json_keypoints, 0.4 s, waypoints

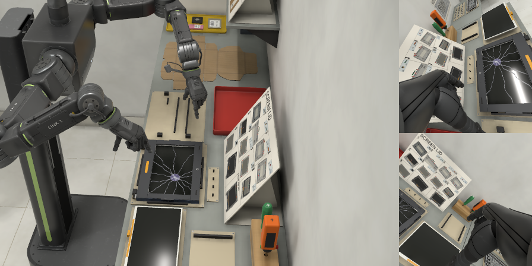R 354 -446 347, 0 0 -100, 100 0 0, 60, tips 13 -11 103, 13 88 104, 5 37 62, -8 34 55, -18 32 50. L 490 -24 188, -14 15 -98, -53 83 20, 60, tips 13 11 103, 13 -88 104, 5 -37 62, -9 -33 56, -18 -33 50. Base. Camera 585 -1557 1340, -3 77 -64, 100 6 2
{"right": {"points": [353.9, -445.9, 467.5, 313.5, -445.6, 347.6, 393.8, -445.6, 347.4], "thumb": [12.7, -10.6, 103.2], "index": [12.8, 87.6, 104.3], "middle": [5.0, 36.9, 62.2], "ring": [-8.1, 33.8, 55.4], "little": [-18.0, 32.3, 50.3]}, "left": {"points": [505.9, -42.5, 305.6, 468.4, 8.8, 196.2, 510.7, -57.5, 180.1], "thumb": [12.7, 10.6, 103.2], "index": [12.9, -87.7, 104.3], "middle": [4.9, -36.9, 62.1], "ring": [-8.6, -33.4, 55.6], "little": [-17.9, -32.9, 49.8]}, "base": [0.0, 0.0, 0.000]}

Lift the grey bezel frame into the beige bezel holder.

{"right": {"points": [354.0, -446.0, 467.5, 313.6, -445.8, 347.6, 393.7, -445.8, 347.4], "thumb": [12.5, -10.3, 103.3], "index": [13.1, 89.0, 104.2], "middle": [5.0, 36.9, 62.1], "ring": [-8.5, 34.3, 55.3], "little": [-17.7, 32.3, 50.7]}, "left": {"points": [428.2, -24.6, 219.5, 427.8, 15.0, 99.4, 428.5, -65.1, 99.6], "thumb": [12.6, 10.4, 103.3], "index": [13.2, -89.1, 104.2], "middle": [4.9, -36.9, 62.0], "ring": [-8.6, -33.4, 55.3], "little": [-17.6, -32.9, 49.8]}, "base": [0.2, -0.1, 0.000]}
